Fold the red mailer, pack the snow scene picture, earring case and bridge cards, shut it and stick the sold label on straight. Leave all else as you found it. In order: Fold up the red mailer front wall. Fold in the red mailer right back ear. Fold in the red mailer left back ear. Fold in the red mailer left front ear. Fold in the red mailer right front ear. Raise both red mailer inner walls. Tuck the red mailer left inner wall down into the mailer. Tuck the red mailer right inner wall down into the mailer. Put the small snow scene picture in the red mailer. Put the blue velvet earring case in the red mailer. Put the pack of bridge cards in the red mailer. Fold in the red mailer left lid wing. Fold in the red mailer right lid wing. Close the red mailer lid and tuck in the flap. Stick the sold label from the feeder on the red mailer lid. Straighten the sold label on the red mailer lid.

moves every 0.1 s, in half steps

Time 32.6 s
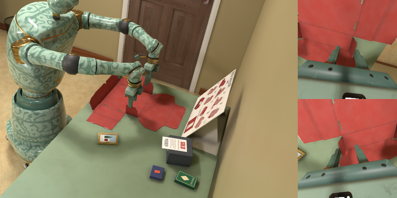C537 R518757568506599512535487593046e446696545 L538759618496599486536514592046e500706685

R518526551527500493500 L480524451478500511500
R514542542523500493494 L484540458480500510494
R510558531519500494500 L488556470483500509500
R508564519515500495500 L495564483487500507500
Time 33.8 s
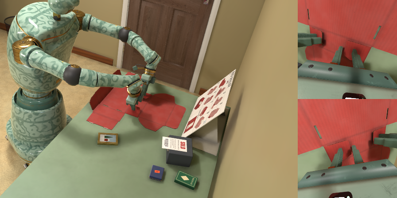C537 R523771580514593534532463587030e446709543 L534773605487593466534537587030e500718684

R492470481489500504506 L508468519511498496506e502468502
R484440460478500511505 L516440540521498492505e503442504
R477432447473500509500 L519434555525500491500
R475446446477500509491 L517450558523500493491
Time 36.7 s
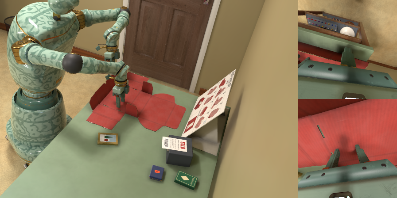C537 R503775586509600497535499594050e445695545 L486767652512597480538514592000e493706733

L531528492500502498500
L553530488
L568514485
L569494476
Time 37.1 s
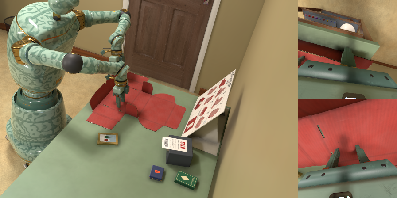C537 R503775586509600497535499594050e445695545 L494772650512597480538514591000e494710732

L557484466
L542482453
L527484442
L510486435503500504500
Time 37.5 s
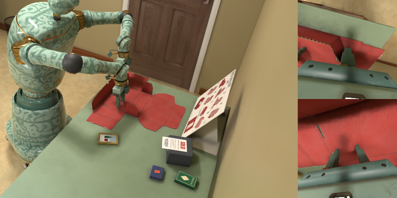C537 R503775586509600497535499594050e445695545 L505769640512597480539514591000e498708723

L493492434504502511500
L478500439508504519500
L465508448508504521500
L457512459507502517500
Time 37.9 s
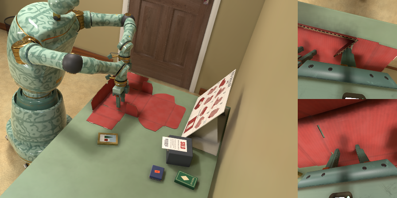C537 R503775586509600497535499594050e445695545 L501769628501599485539513591000e501706708

L459514476
L469514488
L479510496
L487506498
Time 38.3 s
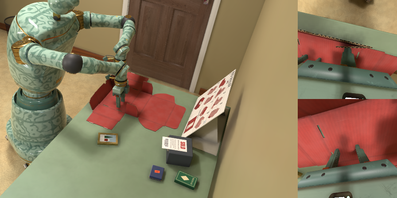C537 R503775586509600497535499594050e445695545 L494771624497599487539513591000e502707703

hold
hold
hold
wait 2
L502502500
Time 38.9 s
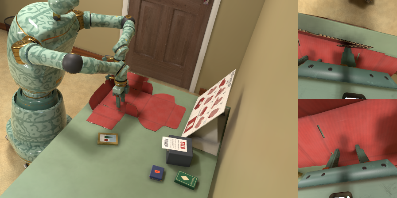C537 R503775586509600497535499594050e445695545 L494772624497599487539513591000e502707703

hold
L502502500
hold
hold
L525486511498500498500
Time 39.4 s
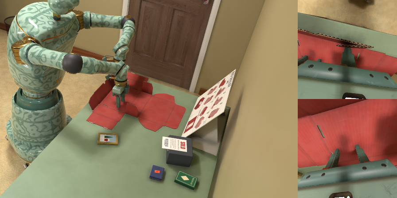C537 R503775586509600497535499594050e445695545 L494772624497599487539513591000e502708703

L547472523495500497500
L558466527486498492500
R498508498500500502486 L556474517482498489510
R494466499505500503500 L551494490492498491507
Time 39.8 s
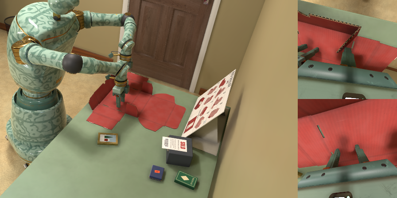C537 R503775586509600498535499594037e445695545 L505766629502598478539519590009e500707713

R489420496511500502486e474456481 L545516461507496495500
R485392495513502502500e466440480 L540526445515496495505
R480400494513500502494 L534526446518496497540
R474428491510500500500 L523522453520496496540
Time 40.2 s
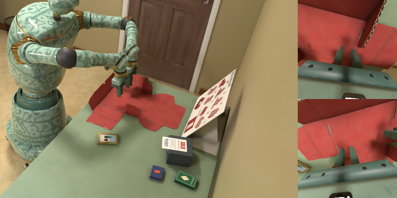C537 R501759585508600504536493593016e439685541 L513770621505599485537512592025e502708699

R463456479506500499493 L509518462521498494500
R435474462504500497500 L499518476513500495500
R410486448504500497491 L498522490
R396494449503500495500 L500526500
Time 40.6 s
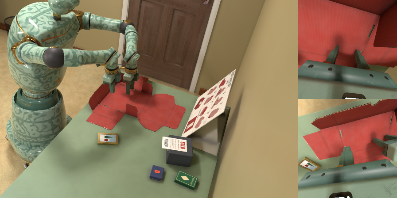C537 R488750578510599509535488593000e426682529 L515775614507600496536501593050e501708687

R396500459501500496500 L498526500
R399510483499500494500 L498516500
R404520511496500491500 L498516500
R405528527496500489500 L498516500500500502500
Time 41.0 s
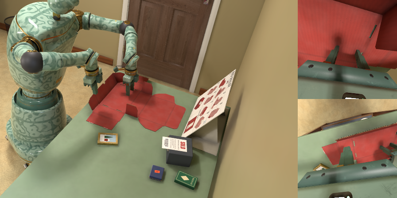C537 R469752573515598509535486593000e409682518 L515776614508600496536500593051e501710687

R412530529496498489500
R439528522
R472526512500500498500
R502544500500500500500
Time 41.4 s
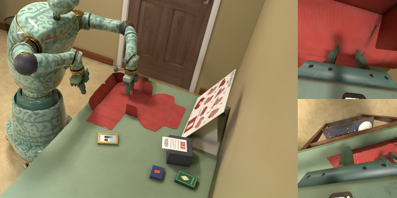C537 R453758578522597506533487593000e405684516 L515776614508600497536500593051e501710687

R515562493
R513546493500500500500
R506516497
hold
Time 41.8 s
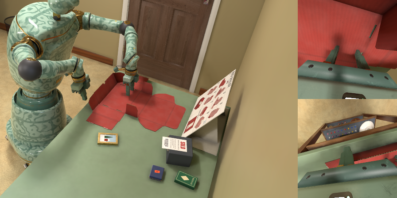C537 R456767577523597506533487593000e408690515 L515776614508600497536500593051e501710687

hold
R522518489
R544532477
R559520466
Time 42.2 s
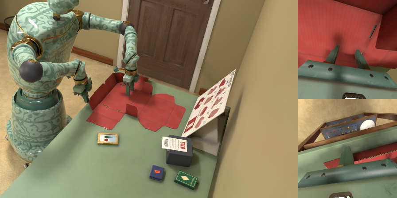C537 R460770575523597506533486593000e410692515 L515776614508600497536500593051e501710687

R564498465e511496506
R565484477e521486514
R564480496e535488522
R560480517
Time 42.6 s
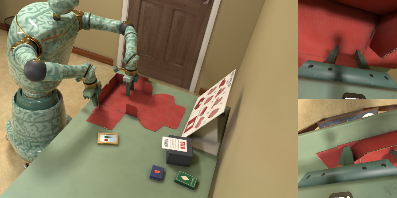C537 R473768571522597506533486593000e414691518 L515776614508600497536500593051e501710687

R556482536500498500500
R545488550502498508500
R534494559505498515500
R516504560508498521500
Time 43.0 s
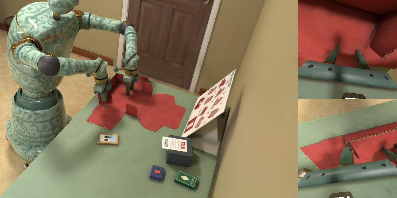C537 R482766580516598508533487594000e426689526 L515776614508600497536500593051e501709687

R502512561508498521500
R492516551505498513500
R487516537
R486514523
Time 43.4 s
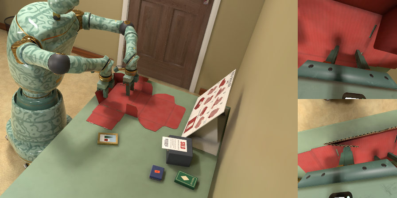C537 R481768591506599511533487594000e434689533 L515776614508600497536500593051e501709687

R491510514
R495506505
hold
hold
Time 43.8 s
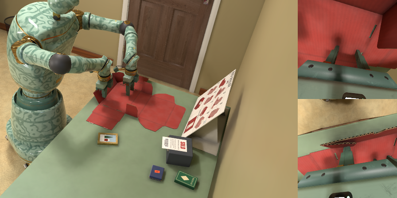C537 R480770592506599511533487594000e434690533 L515776614508600497536500593051e501709687

R500500500
R501498496
R511486475502500498500
R521474453500500492500
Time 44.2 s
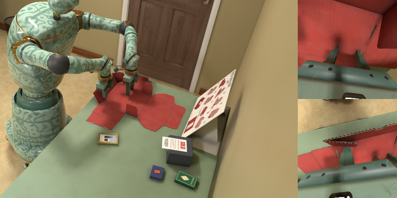C537 R481769591507599512533486594000e433690532 L515776614508600497536500593051e501709687

R525468442503500485500
R531466449506500480512 L498508500498500500489
R553456479507502493500 L498464502496500503500
R575448510504504509509 L499416504493500505491
